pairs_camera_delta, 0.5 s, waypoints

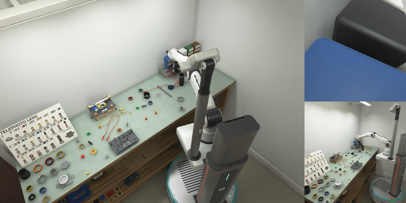R 241 -290 2024, -21 66 72, 86 -22 45, 0, tips 23 55 154, 27 79 157, 9 64 89, -14 61 80, -31 59 73. Base. Camera 2110, -7 -69 -72

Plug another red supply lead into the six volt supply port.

position x=-5 y=-4 z=+2 rotation rx=+0.1 ry=-0.1 rz=-0.1 thumb thumb_x=+5 thumb_y=+21 thumb_z=-12 index index_x=+2 index_y=-21 index_z=-13 middle middle_x=+0 middle_y=+0 middle_z=+0 ring ring_x=+0 ring_y=+0 ring_z=-1 little little_x=+1 little_y=+0 little_z=+0 | base forward=+0 left=+0 turn_left=+0.0
